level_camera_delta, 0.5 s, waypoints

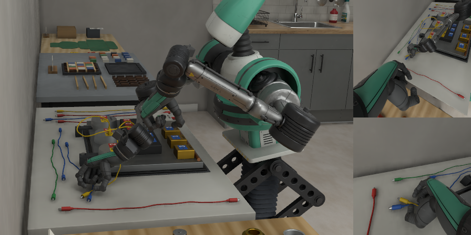R -231 670 1443, -23 85 -48, -90 0 43, 11, tips 17 28 106, 18 65 107, 7 44 74, -10 41 66, -22 39 59. L -4 422 1291, 37 90 22, 86 -25 -44, 11, tips 17 -28 107, 18 -66 108, 6 -43 74, -10 -40 66, -21 -39 59. Base. Camera 680, 1 29 96, 100 -4 0

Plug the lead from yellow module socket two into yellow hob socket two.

R496510498500504500501t500500500i500501500m500500500r500500500l500500500 L499499500500500500501t500500501i500500500m500500500r500500500l500500500 B500500500
